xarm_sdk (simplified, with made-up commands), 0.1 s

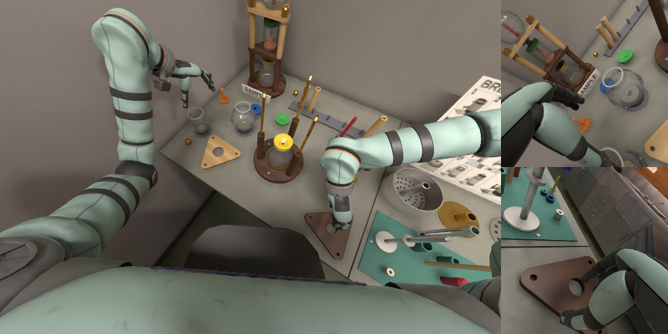R 239 -228 823, 1 -14 -99, -100 -10 0, 29, tips 13 11 104, 13 68 105, 5 37 62. L 531 185 972, 0 0 -100, -77 64 0, 81, tips 13 10 103, 18 -89 104, 3 -90 105. Base. Head 4 55. Camera 142 4 1321, 43 4 -90, 7 -100 -1
right.set_servo_cartesian([239.1, -228.0, 823.0, 179.7, -8.2, -84.3])
right.set_gripper_position(308)
right.move_thumb(12.6, 10.7, 104.2)
right.move_index(12.7, 68.2, 105.2)
right.move_middle(5.4, 36.9, 62.0)
left.set_servo_cartesian([530.8, 184.7, 972.4, 179.8, -0.1, -129.8])
left.set_gripper_position(850)
left.move_thumb(12.8, 10.3, 103.3)
left.move_index(17.8, -89.0, 104.3)
left.move_middle(3.4, -89.5, 105.3)
base.move(0.0, 0.0, 0.0)
head.move(3.8, 55.4)

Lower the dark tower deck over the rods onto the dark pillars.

right.set_servo_cartesian([239.2, -228.0, 820.5, 179.9, -8.1, -84.3])
right.set_gripper_position(311)
right.move_thumb(12.7, 10.5, 104.2)
right.move_index(12.8, 68.4, 105.2)
right.move_middle(5.4, 36.5, 61.6)
left.set_servo_cartesian([530.7, 184.5, 972.4, 179.8, -0.1, -129.8])
base.move(0.0, -0.2, 0.0)
